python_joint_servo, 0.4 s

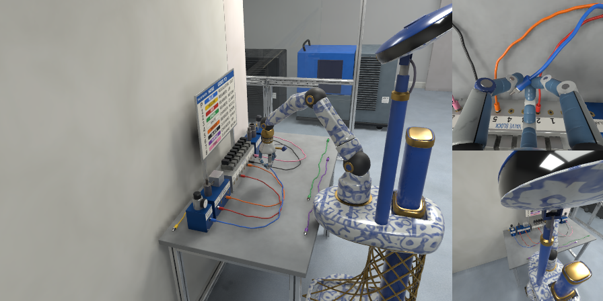R joints 33 39 11 93 -10 49 -80, 518 -219 936, 1 -1 -100, 47 88 -1, 9, tips 0 -16 146, 8 10 144, -4 8 142. Torso joints 571. Base. Camera 26 1469 1928, 36 -82 -45, -93 -37 -7
arm.servo_j([0.577, 0.677, 0.191, 1.620, -0.173, 0.850, -1.392])
arm.gripper.move(0.009)
arm.move_thumb(0.000, -0.016, 0.146)
arm.move_index(0.008, 0.010, 0.144)
arm.move_middle(-0.004, 0.008, 0.142)
torso.move(0.571)
base.move(0.000, 0.000, 0.000)

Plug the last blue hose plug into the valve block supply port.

arm.servo_j([0.502, 0.725, 0.266, 1.578, -0.235, 0.845, -1.520])
arm.gripper.move(0.007)
arm.move_thumb(0.000, 0.007, 0.133)
arm.move_index(-0.013, -0.007, 0.128)
arm.move_middle(0.011, -0.006, 0.129)
